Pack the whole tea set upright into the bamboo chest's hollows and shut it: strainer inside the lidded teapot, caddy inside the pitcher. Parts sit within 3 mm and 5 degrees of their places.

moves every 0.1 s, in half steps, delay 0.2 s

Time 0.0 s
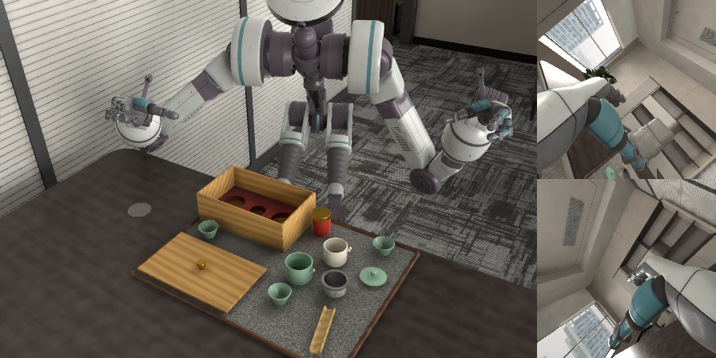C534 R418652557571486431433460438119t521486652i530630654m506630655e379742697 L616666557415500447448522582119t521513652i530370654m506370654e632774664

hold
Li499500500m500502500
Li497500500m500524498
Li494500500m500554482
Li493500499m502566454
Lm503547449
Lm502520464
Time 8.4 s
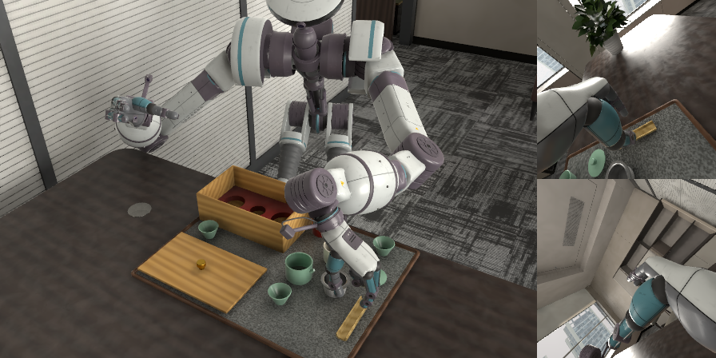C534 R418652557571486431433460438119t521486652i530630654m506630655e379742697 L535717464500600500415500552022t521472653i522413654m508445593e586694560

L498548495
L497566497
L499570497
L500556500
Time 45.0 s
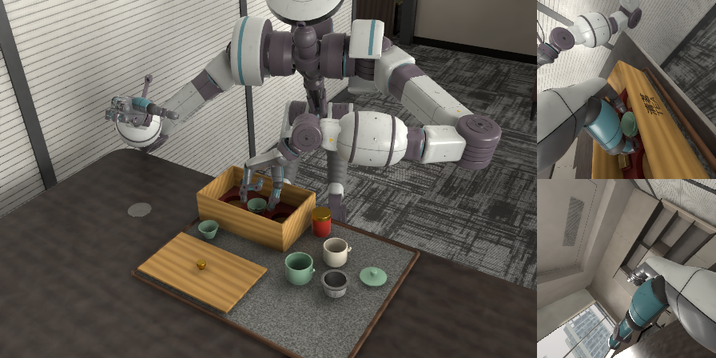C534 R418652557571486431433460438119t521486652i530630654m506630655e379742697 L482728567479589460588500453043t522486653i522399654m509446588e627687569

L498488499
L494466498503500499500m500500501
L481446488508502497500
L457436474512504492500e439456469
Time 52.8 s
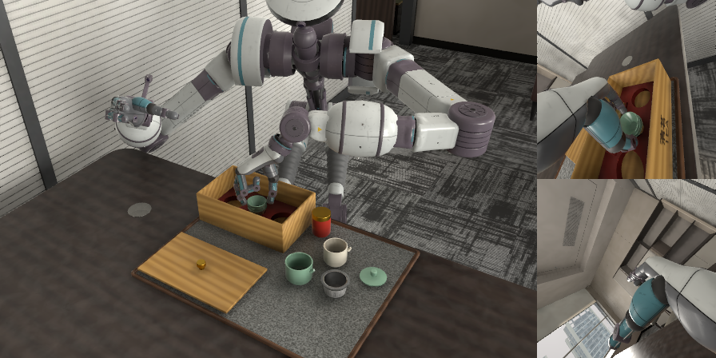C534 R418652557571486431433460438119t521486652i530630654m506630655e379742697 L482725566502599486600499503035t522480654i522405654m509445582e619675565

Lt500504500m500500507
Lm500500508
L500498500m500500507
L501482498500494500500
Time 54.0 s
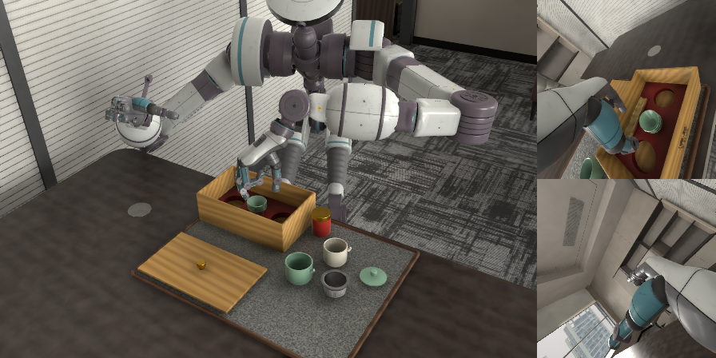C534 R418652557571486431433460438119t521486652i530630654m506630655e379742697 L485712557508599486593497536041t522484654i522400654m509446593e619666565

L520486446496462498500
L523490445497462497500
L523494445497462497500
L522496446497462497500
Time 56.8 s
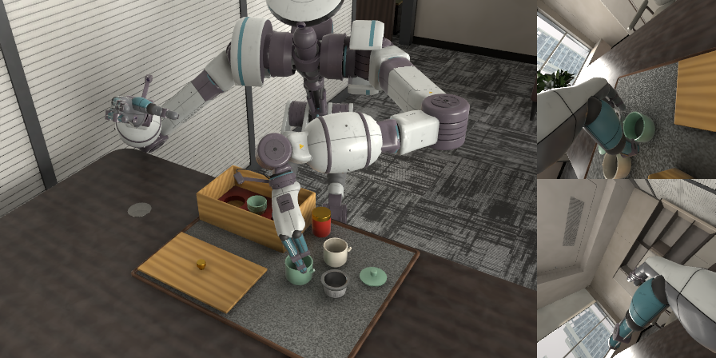C534 R418652557571486431433460438119t521486652i530630654m506630655e379742697 L508723504526597503485500599053t522492654i522392654m509446593e601666559

L500528500
L500516500
hold
hold
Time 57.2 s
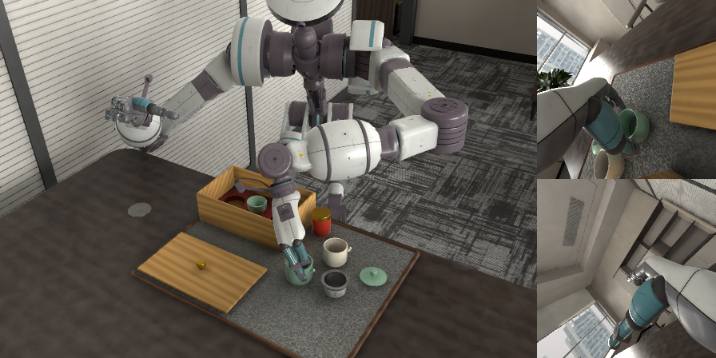C534 R418652557571486431433460438119t521486652i530630654m506630655e379742697 L508729504526597503485500599053t522492654i522392654m509446593e601668559

Lt500499499i500502500
Lt500496499i500506500
Lt500495500
Lt500494500i500506500
Lt500494500i500505500
Li500505500
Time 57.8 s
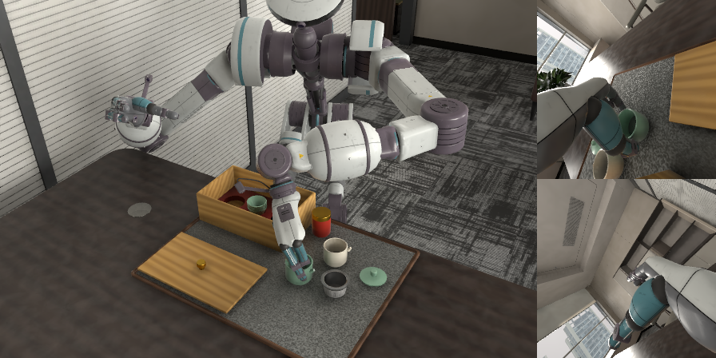C534 R418652557571486431433460438119t521486652i530630654m506630655e379742697 L508728504525597503485501599046t522488653i522397654m509446593e601668559

Lt500499500i500502500
Lt500495500i500506500m500500498
Lt500490500i501510500m500501496
Lt500488499i501512499
L500498500t500487499i501513499m500500496
L500482500500504500500m500500496
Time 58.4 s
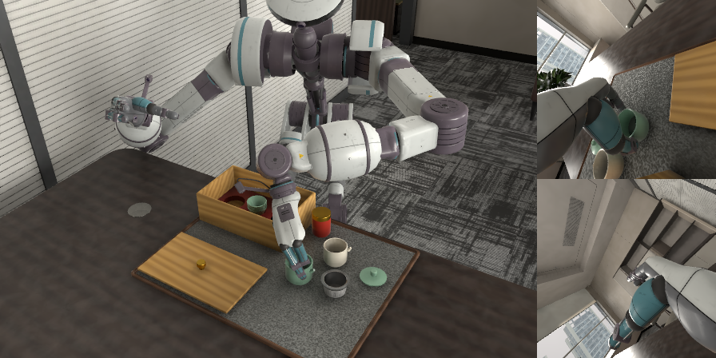C534 R418652557571486431433460438119t521486652i530630654m506630655e379742697 L508728504525597503485501599041t522485653i521401655m509446591e601668559

L499464502500510500500m500500496
L500450506500520500500m500500496e517468505
L500446511500528500500
L498444516500534500500m500500496
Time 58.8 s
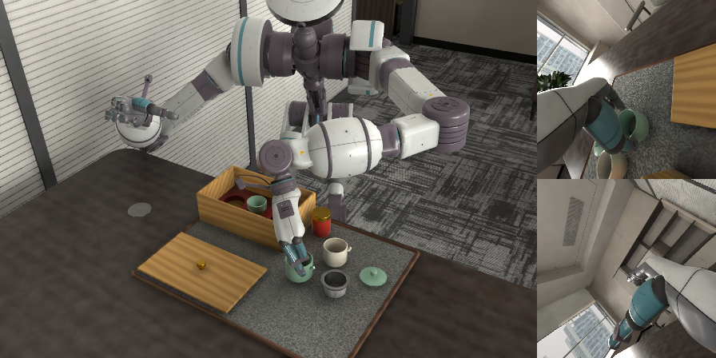C534 R418652556571486431433460438119t521486652i530630654m506630655e379742697 L508724504526597502490501600040t521484653i521401655m509446585e603665560

L498446521500538500500
L497450529500538500500
L496452537502538501500m500499498e541476515
L493456543502538501500e537476515
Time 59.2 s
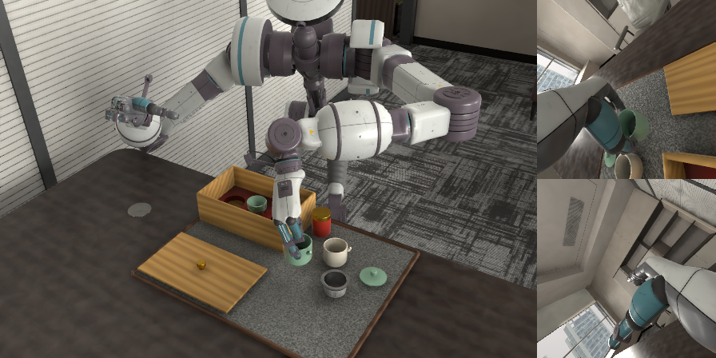C534 R418652557571486431433460438119t521486652i530630654m506630655e379742697 L508713507526596496513501599040t521484653i521401655m509446581e609661562

L494460547501538503500e539484516
L492468551501538503500e537488515
L493474553502538501500
L492478555502538501500
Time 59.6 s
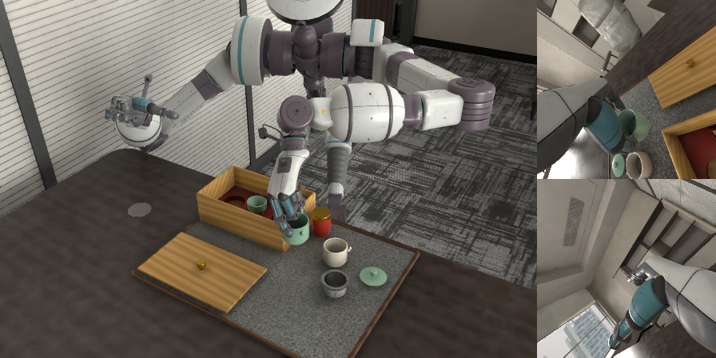C534 R418651557571486431433459438119t521486652i530630654m506630655e379742697 L506704516524596489541501591041t521484653i521401655m509445579e618656565

L492482557502538501500
L492486557502538501500
L491490559502538501500
L491494559502538501500e527498513
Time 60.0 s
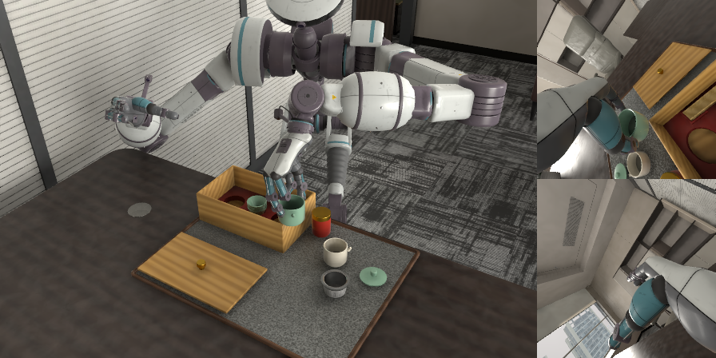C534 R418652557571486431433460438119t521486652i530630654m506630655e379742697 L504699529519596482568501573041t521484653i521401655m509445579e626656568

L491498559502538501500
L491502559502536501500
L493508558502536501500
L492514555502538501500
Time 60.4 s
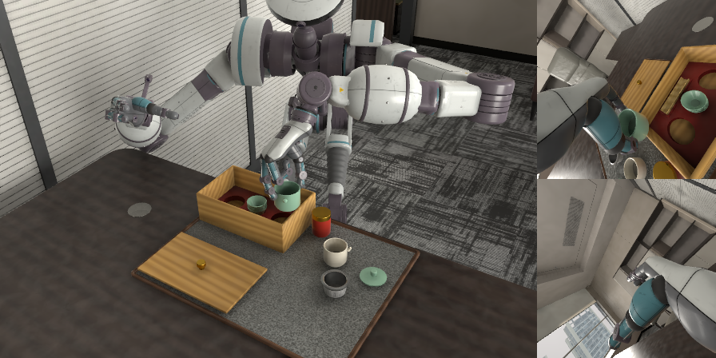C534 R418652557571486431433460438119t521486652i530630654m506630655e379742697 L502697541513596477586501551041t521484653i521401655m509445579e631656571

L493516549502536501500
L494520534502528501500e515512506
L496520520502518501500
L499512508
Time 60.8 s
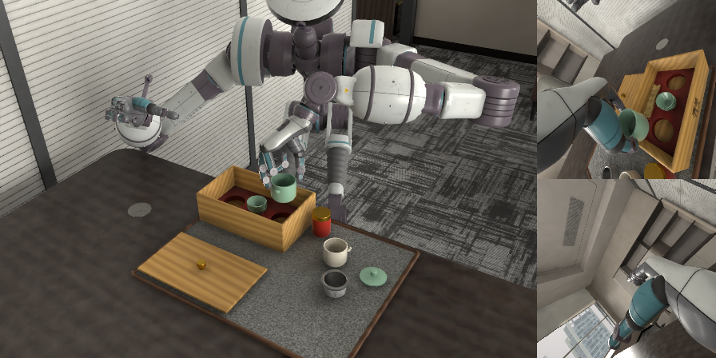C534 R418652557571486431433460438119t521486652i530630654m506630655e379742697 L500700553507596474596501526041t521484653i521401655m509445579e635659572

L501504503502502501500
hold
hold
L497522501
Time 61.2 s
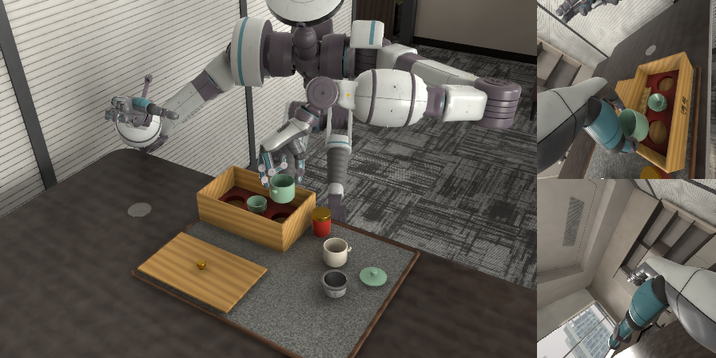C534 R418652557571486431433460438119t521486652i530630654m506630655e379742697 L500702554505596474598501521041t521484653i521401655m509445579e636660573

L497546503
L499566502
L500572500e502534501
L500566500e504528502
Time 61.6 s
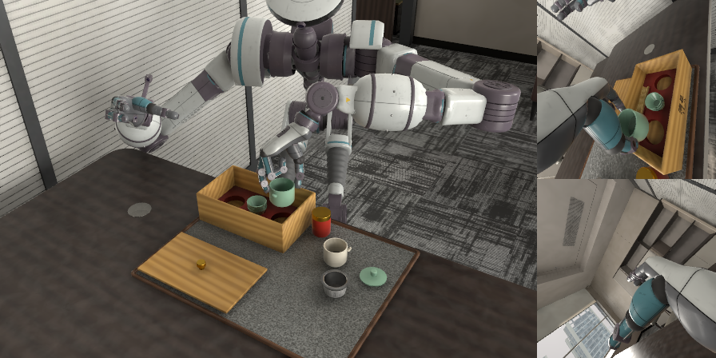C534 R418652557571486431433460438119t521486652i530630654m506630655e379742697 L499709555505597474598501521041t521484653i521401655m509445579e636665572

L499550502500500500500
L501536503
L500526500
L500522500
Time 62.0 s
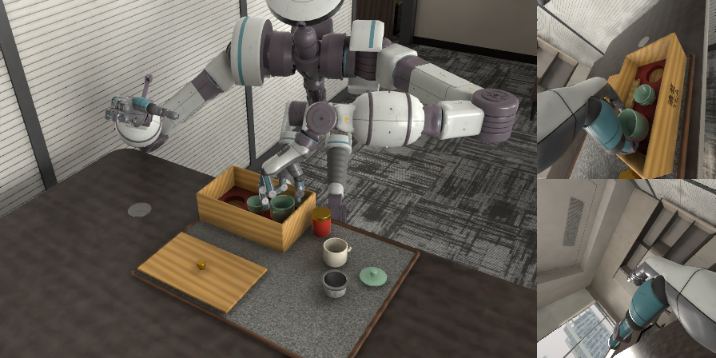C534 R418652557571486431433460438119t521486652i530630654m506630655e379742697 L499721555505597475598500521041t521484653i521401655m509445579e636670572

L500520500
L500510500
hold
hold
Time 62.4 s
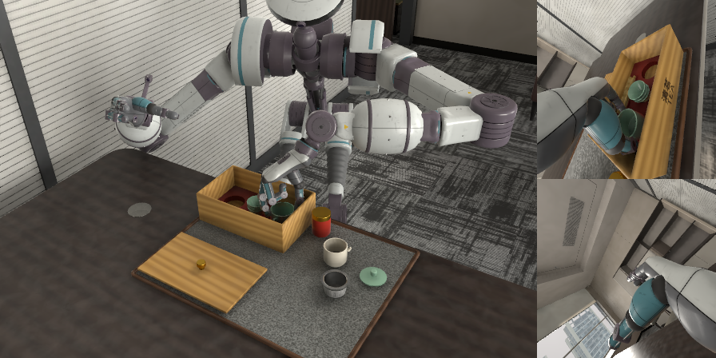C534 R418652557571486431433460438119t521486652i530630654m506630655e379742697 L499727555505597475598501521041t521484653i521401655m509445579e636673573

L500502500t500491499i501510499m500499499
Lt500497500i500503500m500499500
Lt500501500i500499500m500501500
Lm500501501
Lt500501500i500499500
hold
Lt500503500i500497500
Lt501505500i501494500m500500504
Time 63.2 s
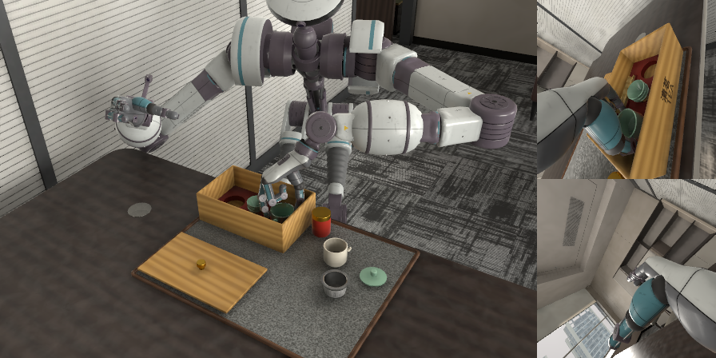C534 R418652557571486431433460438119t521486652i530630654m506630655e379742697 L499727555505597475598500521044t521486653i521399655m509445580e636673573

Lt501503500i501496500m500500507
Lm500500507
L500496500m500500508
L500474500m500500506
L501448498m500500504
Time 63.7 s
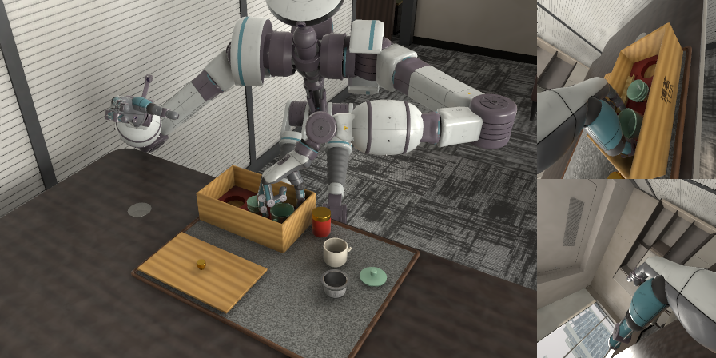C534 R418652557571486431433460438119t521486652i530630654m506630655e379742697 L499727555505597475598500521050t521490653i522394655m509446587e636673573

L504422495500496500500m500500502e500454500
L512410487500492500500e503446503
L532422464500486500500e516456513
L555450440500480500500e534476523
